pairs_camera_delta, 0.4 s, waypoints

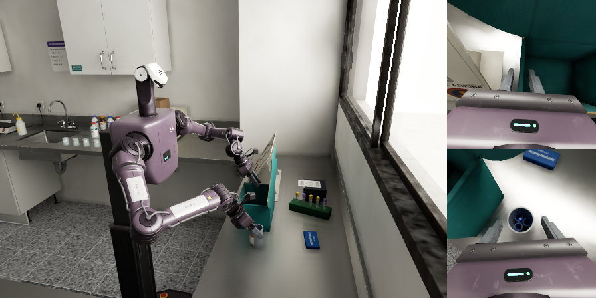R 129 333 1298, 57 66 49, 39 30 -87, 85. L 171 171 1579, 57 81 15, -24 33 -91, 32. Base. Camera 837, -3 -94 -34

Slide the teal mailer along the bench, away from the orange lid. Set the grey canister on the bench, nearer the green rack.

R: position x=+9 y=+12 z=+9 rotation rx=+0.0 ry=+0.1 rz=-0.2 | L: position x=+11 y=+17 z=+3 rotation rx=-0.1 ry=+0.1 rz=-0.2
